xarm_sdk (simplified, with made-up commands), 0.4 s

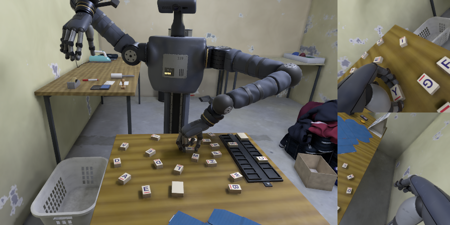R 478 -274 367, 0 0 -100, 100 0 0, 96, tips 15 -12 123, 21 106 124, 4 106 125, -13 107 122, -28 104 102. L 441 106 18, 0 0 -100, -10 99 0, 33, tips 15 -21 125, 23 -69 125, 6 -69 126, -10 -40 66, -21 -39 60. Base. Camera 1180 111 465, -92 -12 -38, -14 99 3
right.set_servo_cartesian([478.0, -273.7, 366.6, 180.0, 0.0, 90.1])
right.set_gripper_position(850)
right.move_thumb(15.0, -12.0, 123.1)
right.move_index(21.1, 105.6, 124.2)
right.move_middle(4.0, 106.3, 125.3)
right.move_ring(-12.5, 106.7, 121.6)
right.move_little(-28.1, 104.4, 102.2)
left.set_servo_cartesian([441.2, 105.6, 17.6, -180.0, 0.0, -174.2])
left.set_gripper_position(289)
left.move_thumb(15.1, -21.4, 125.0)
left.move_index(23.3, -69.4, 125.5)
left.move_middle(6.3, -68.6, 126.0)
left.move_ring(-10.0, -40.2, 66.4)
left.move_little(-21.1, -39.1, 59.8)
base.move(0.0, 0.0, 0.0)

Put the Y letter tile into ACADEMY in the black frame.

right.set_servo_cartesian([478.0, -273.7, 366.6, 180.0, 0.0, 90.0])
left.set_servo_cartesian([439.0, 109.1, 29.5, -180.0, 0.0, -174.2])
left.set_gripper_position(146)
left.move_thumb(15.1, -30.0, 123.1)
left.move_index(23.4, -66.6, 124.6)
left.move_middle(6.3, -64.3, 124.1)
left.move_ring(-10.0, -40.2, 63.4)
left.move_little(-21.1, -39.1, 57.8)
